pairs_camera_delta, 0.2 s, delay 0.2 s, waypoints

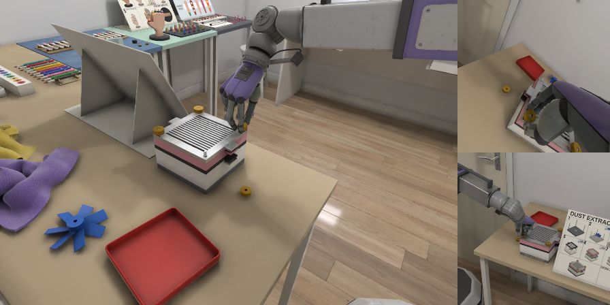R 33 -70 679, -3 81 59, -61 45 -65, 23, tips 15 28 122, 24 65 123, 5 67 123, -8 29 65, -17 31 56. Base. Camera 1216, 5 -81 -58

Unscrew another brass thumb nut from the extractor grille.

position x=+0 y=+0 z=-1 rotation rx=-2.0 ry=+40.8 rz=+29.8 grip=+10 thumb thumb_x=+1 thumb_y=-4 thumb_z=+0 index index_x=+0 index_y=+6 index_z=+0 middle middle_x=+1 middle_y=+4 middle_z=+0 ring ring_x=-1 ring_y=+1 ring_z=+9 little little_x=+0 little_y=+1 little_z=+9 | base forward=+0 left=+0 turn_left=+0.0
